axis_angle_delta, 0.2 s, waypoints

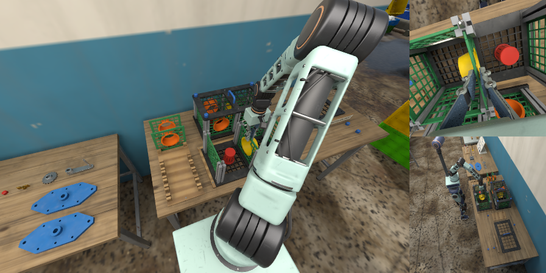R 411 -291 183, 0 -1 -100, 1 100 -1, 12. Base. Head -20 50. Camera -8 109 819, 60 -22 -77, -34 -94 0

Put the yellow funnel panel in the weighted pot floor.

position: 0.0 0.1 2.2; rotation: -0.08 -0.47 0.88 0.5; gripper: 3.0
base: 0.0 0.0 0.0
head: 0.1 0.0
